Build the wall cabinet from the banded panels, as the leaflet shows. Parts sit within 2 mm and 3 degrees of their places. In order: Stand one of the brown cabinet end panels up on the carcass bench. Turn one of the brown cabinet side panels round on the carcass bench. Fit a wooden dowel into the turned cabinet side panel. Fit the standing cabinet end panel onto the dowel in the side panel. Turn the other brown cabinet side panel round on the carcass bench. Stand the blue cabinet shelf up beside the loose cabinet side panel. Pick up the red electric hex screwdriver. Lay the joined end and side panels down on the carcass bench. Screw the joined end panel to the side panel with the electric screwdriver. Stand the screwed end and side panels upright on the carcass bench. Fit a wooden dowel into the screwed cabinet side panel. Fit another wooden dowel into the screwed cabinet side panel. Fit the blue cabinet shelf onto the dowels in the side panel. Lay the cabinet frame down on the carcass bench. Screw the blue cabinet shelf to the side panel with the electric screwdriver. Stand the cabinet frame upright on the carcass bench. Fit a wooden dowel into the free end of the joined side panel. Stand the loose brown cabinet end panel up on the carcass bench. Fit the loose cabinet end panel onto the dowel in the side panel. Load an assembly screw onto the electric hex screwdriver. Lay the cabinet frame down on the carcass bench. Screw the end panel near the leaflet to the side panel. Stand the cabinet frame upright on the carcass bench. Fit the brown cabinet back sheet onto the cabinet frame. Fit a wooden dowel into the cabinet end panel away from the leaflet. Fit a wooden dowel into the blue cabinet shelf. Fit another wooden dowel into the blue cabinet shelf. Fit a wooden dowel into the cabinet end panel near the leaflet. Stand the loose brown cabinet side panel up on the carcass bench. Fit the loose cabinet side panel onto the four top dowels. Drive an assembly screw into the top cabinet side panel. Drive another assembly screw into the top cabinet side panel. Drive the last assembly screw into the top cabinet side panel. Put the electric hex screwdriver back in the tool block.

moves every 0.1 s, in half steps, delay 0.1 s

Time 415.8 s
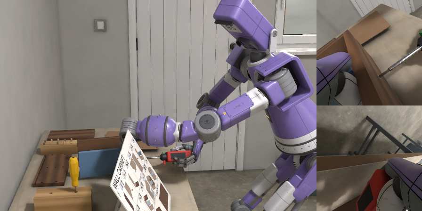C517 R515686664403514483522556420034t499521621i522566625m506574626r486567621e560659763 L471689652500600501516501401010t512466624i520441625m504441625r488442621e543635616

hold
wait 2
R471500499
hold
hold
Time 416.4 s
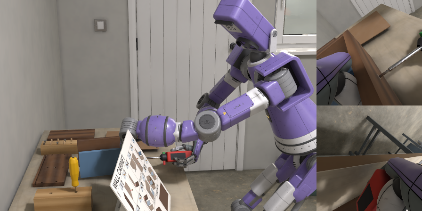C517 R515687664402514483522556420034t498521621i522566624m506574626r486567621e560659763 L471689652500600501516501401010t513466624i520441625m504441625r488442621e543635616

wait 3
R473498500
hold
R471500499
hold
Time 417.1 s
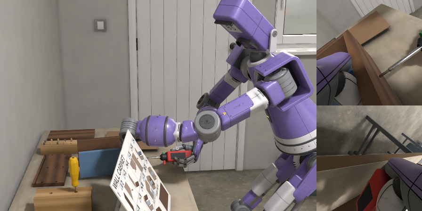C517 R515686664403514482522555420034t500521622i522566625m506574626r486566621e560659763 L471689652500600501516501401010t513466624i520441625m504441625r488442621e543635616

hold
hold
hold
hold
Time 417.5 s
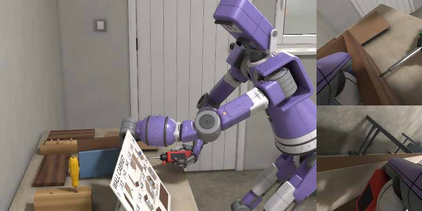C517 R515687664402514483522556420034t498521621i522566624m506574626r486567621e561659763 L471689652500600501516501401010t513466624i520441625m504441625r488442621e543635616

hold
L512536501
R471500499
hold
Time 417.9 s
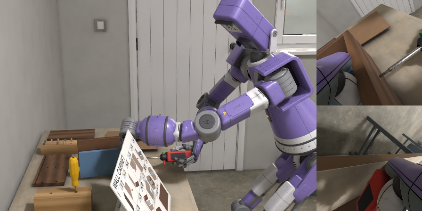C517 R515686664403514483522556421034t498521621i522566624m506574626r486567621e560659763 L471689652500600501516501401010t513466624i520441625m504441625r488442621e543635616

hold
R480498500501500498500
R487496501513498499500
R494496501517498500500
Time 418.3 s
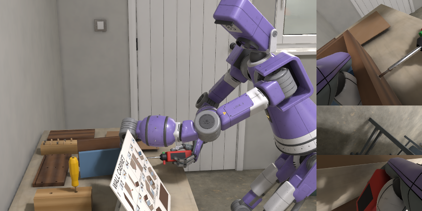C517 R515686664403514482523560423034t500521622i522566625m506574626r486566621e559659763 L471689652500600501516501401010t513466624i520441625m504441625r488442621e543635616

R503496502520496500500
R516498505514498498500 L512534501
R528500506t514551476r501496499
R530502507t511551476i498471488r501499500
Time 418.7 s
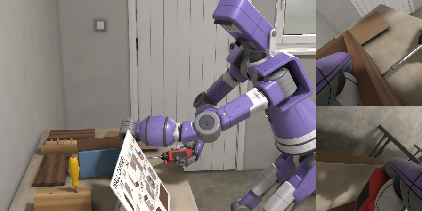C517 R518686665403515483523569432036t507521623i522568625m505574626r487564621e556657761 L471689652500600501516501401010t513466624i520441625m504441625r488442621e543636616

R522500507 L512532501
R515500503t510550477
R504498501
Rt509550477
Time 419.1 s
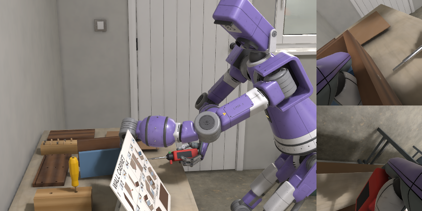C517 R522686666403515482523569431035t506521623i521568625m505574626r486564621e559659762 L471689652500600501516501401010t513466624i520441625m504441625r488442621e543636616

hold
L500502500500500500500t503480493i500511496m500505498
Rt509549477r502497499 L503508500t501493498i500504499m500502499r500501500
L508516499499502502500t500501500i500499500m500500499r500499500
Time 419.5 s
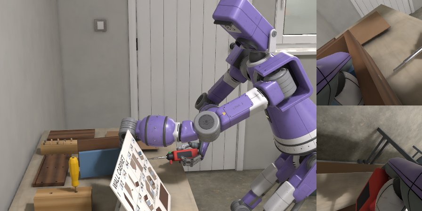C517 R522686666403516483523569431035t504521623i521568625m505574626r486565621e559659762 L471689652501600501516501401011t514467624i521441625m504441625r488442621e543635616

L508510496t500501500m500499500
Rt508549478m500481494r502494499 L505504496498500499500t500501500i500498500m500498500r500498500
L502502497t500502500i500498500m500497500r500497500
Lt500505500i500494500m500494500r500493500
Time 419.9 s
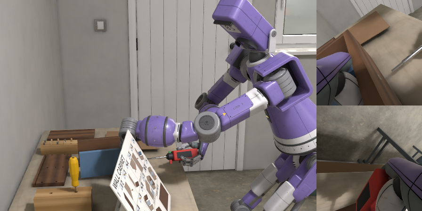C517 R522685666403515483523569431035t503521622i521568625m506574626r486565621e559659762 L472689652502600501516500401015t513469624i521438626m504439625r488440622e543636615

Lt501510500i500489499m500490500r500489500
Rt508549478i499472488r502495499 L501502498502500501500t502509500i500489499
Lt502505500i500492499
R504500501502500501500 L502498497t501502500i501495500r500497500
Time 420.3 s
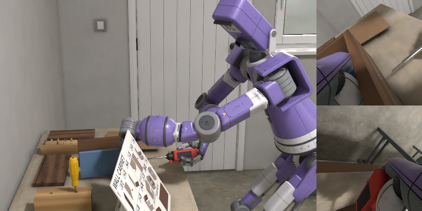C517 R522685666403515482523569431034t501522622i527566625m506574626r487566622e559659762 L472689652501600501516501401035t514478624i521427625m504429625r488429622e543636615

R521502505503500502500i492478491 L502480497t500505500i501492500m500494500r500494500
R536498512504500505500 L501456498t500505500
R517476527496508512500r502493498 L500430500i500495500
R486452542487518518500t511548479i494476490m499480493 L500416500502500501500
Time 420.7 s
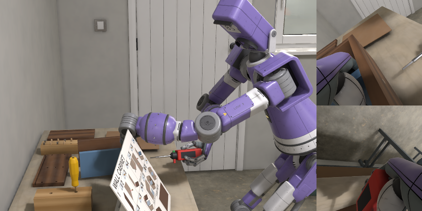C517 R527685668402513483521571432033t499522622i526565625m506575626r486567622e561660763 L472682651501600501516501401046t515483624i521419625m504424625r488423622e544635613

R463440547482522521500 L501410496503500502500i500500501
R454436546479522522500r502492497 L507414483502498504500i500504500
R454436543477522521500 L526430457502492504500i500505500
R454438543480522520500e499484522 L543442432505486504500i500504500e543506418
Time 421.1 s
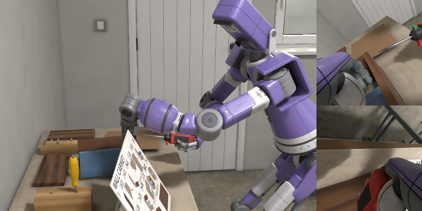C517 R518671679400496499498561421033t499522622i525565625m507574626r486567622e565658769 L473663649498600502518502402047t515484624i521420625m504423625r488423622e543631608

R454436543480520520500 L550450418505486504500
R450434545479522522500 L551450414504484505500
R448436546479522522500 L553452415505484504500
R450434545479522522500t512548479i495475489r503491498 L552452416505484504500
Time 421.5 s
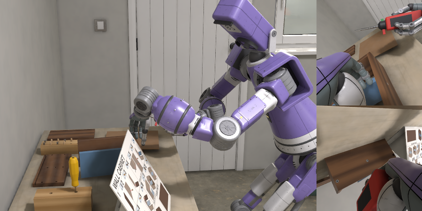C517 R508656689403481517476546415033t499522622i525565625m507574626r486567621e565655773 L484652631494600505529506405046t515484624i521423625m504423625r488423622e555632590

R451434543479522522500 L550456422505486504500
R450434545479522522500e486490502 L545458429504486505500
R451436543480522520500e481488499 L533468445503490502500
R451434543480522520500e482492494 L522480464502494501500
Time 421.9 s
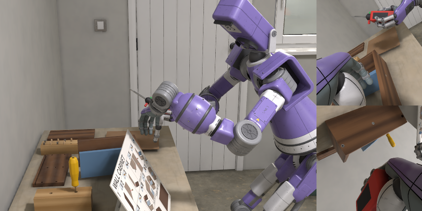C517 R497641700412471536456527414033t500522622i528564624m507574626r487566622e563653775 L494642615489599507539510409046t515484624i521423625m504423625r488423622e568631576

R451434543479520522500e482494491 L510492483
R450434545479520522500e477492491 L504498495
R450434545479520519500t512548478i492475488r502492497e475490487
R454440538481520519500e476492482
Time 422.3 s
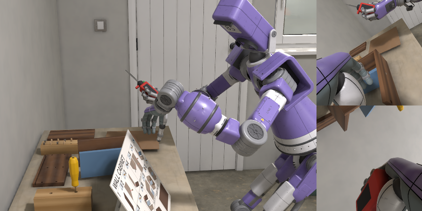C517 R486626711424465555440505420033t500522622i528564624m507574626r487566622e559651773 L496640611489599507541511409046t515484624i521423625m504423625r488423622e571630573

R466452530487516515500
R477468518491510508500
R488484509495504504500
Ri490474488r502491497
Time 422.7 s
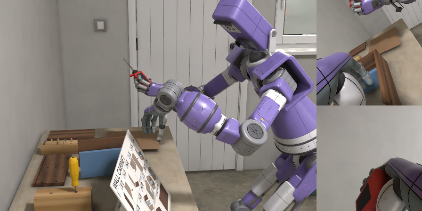C517 R480617717434464566432492427032t501522622i530563624m507574626r488566622e554650770 L496640611489599507541511409046t515484624i521423625m504423625r488423622e571630573

hold
hold
Rt513549478i496473488
hold
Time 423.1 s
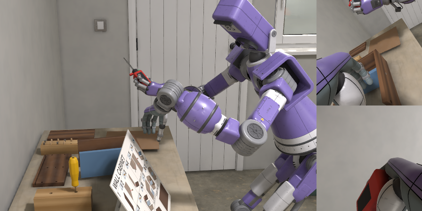C517 R479617717434464566432491427034t500522622i523566625m506574626r486566621e554650770 L496640611489599507541511409046t515484624i521423625m504423625r488423622e571630573

R504498501
Ri488474487r501492498
hold
hold
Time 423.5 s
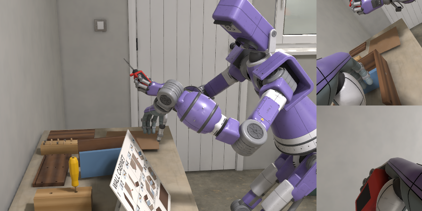C517 R480617717434464566432491427033t501521622i527564624m507574626r487566621e554650770 L496640611489599507540511409046t515484624i521423625m504423625r488423622e571630573

Ri494473487r503491497 B501499499
B503496498
B506492496
B510487493
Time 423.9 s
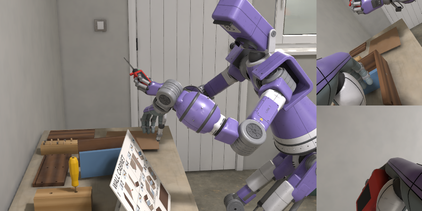C517 R479617718434464566432491427033t501521622i525565625m507574626r486566621e554650771 L495640613489599507540511409046t515484624i521423625m504423625r488423622e570630574

B513483491
B516479489
B518476487
B521472485
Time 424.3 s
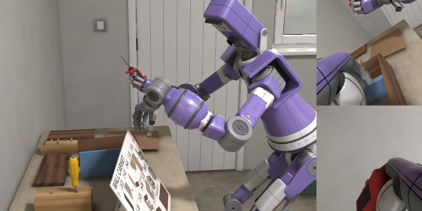C517 R473617730436464568430491429033t501521622i525565625m507574626r486566621e550650779 L486640624489599507537511408046t515484624i521423625m504423625r488423622e562630582

B523469483
B524468482
B526465481
B527464481
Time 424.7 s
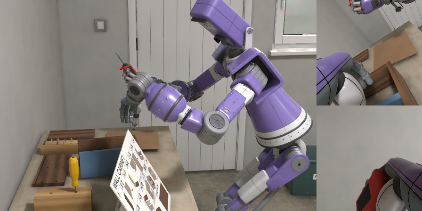C517 R464617751440464571426491433033t501521622i525565625m507574626r486566621e544650795 L471640645490599508532511406046t515484624i521423625m504423625r488423622e545630598

B528462480
B528462480
B528463480
B527464480
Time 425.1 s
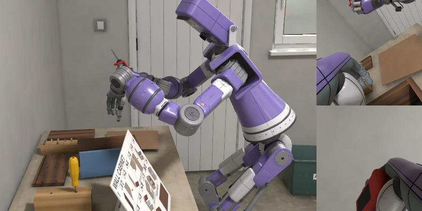C517 R455617777444464575422491438033t501521622i525565625m507574626r486566621e537650815 L455640670490599508527511404046t515484624i521423625m504423625r488423622e526630618

B526465481
B525467482
B524468483
B522470484
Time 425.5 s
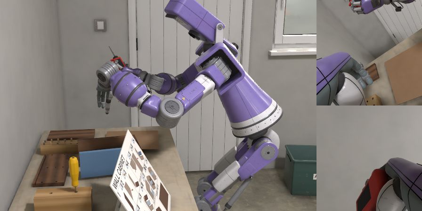C517 R448617800449464578419491442033t501521622i525565625m507574626r486566621e532650834 L442640694491599509521511403046t515484624i521423625m504423625r488423622e509630639

B520473486
B517477488
B514482490
B511486492
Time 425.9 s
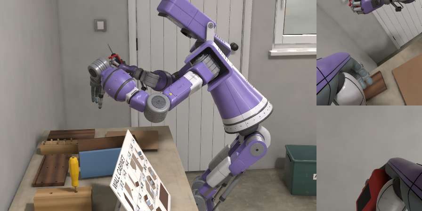C517 R443617818452464580416491446033t501521622i525565625m507574626r486566621e529650850 L433640712491599509517511402046t515484624i521423625m504423625r488423622e498630655

B508489494
B505493496
hold
hold
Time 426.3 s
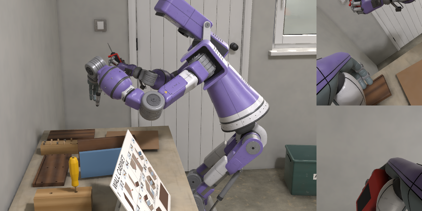C517 R442617825453464581415491447033t501521622i525565625m507574626r486566621e528650856 L430640719491599509515511402046t515484624i521423625m504423625r488423622e493630662

R502496501498500499500 L500500494
R505490515491500496500 L501504481499500502500
R509482531482498491500 L502508462497498503500
R516472543475496488500 L504510435496498505500
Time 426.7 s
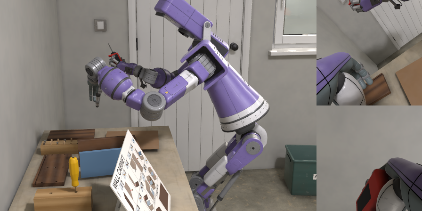C517 R443616827452469582415491447033t501521622i525565625m507574626r486566621e528649857 L430641716490599509515510402046t515484624i521423625m504423625r488423622e493630661

R519468550469496486500 L503514415496498505500
R520466553468496483500 L502516406495496507500
R520466555468496483500e519452544 L503518403493496506500
R520466555467496485500e523448545 L503518403493498506500
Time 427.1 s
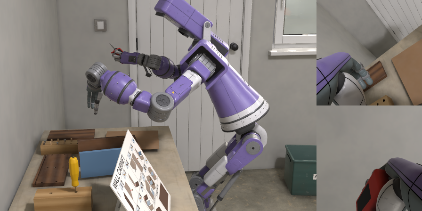C517 R446610838447495585416488447033t501521622i525565625m507574626r486566621e532643864 L430644697486599505517508402046t515484624i521423625m504423625r488423622e501628653

R520466555467496485500 L503518403495498507500
R518468554467496485500 L501518402495496507500
R517468551469496486500 L503518403493496506500
R515474544475496488500 L504520401493496506500
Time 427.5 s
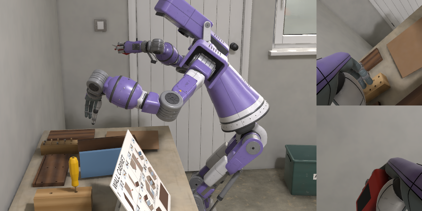C517 R451604851445522581416485447033t501521622i525565625m507574626r486566621e538632874 L431648675480598502519505402046t515484624i521423625m504423625r488423622e509625647

R510482530482498491500 L503518403493496506500
R505490515491500495500 L501518402493496506500
L501520404493496506500
L503534420493498506500
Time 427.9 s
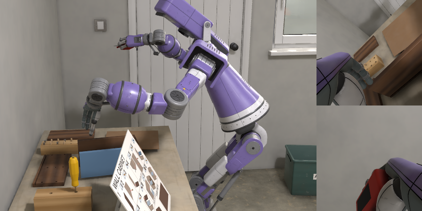C517 R452602856446534577416484448033t501521622i525565625m507574626r486566621e542625878 L431652653476597497522502402046t515484624i521423625m504423625r488423622e514622643

L502546441494498504500
L500546468
L500536489
L501520498
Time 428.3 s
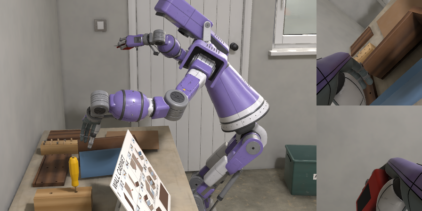C517 R452602856446534577416484448033t501521622i525565625m507574626r486566621e542625878 L431661642473596494523500403046t515484624i521423625m504423625r488423622e514623644

hold
hold
hold
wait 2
R501500503 L499500502
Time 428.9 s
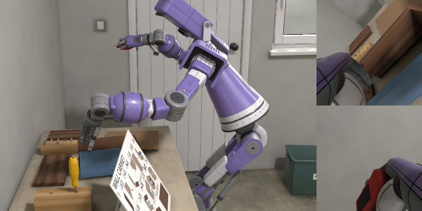C517 R452602856446534577416484448033t501521622i525565625m507574626r486566621e542625878 L431663642473596494523500403046t515484624i521423625m504423625r488423622e514624644

hold
R500498500
hold
hold
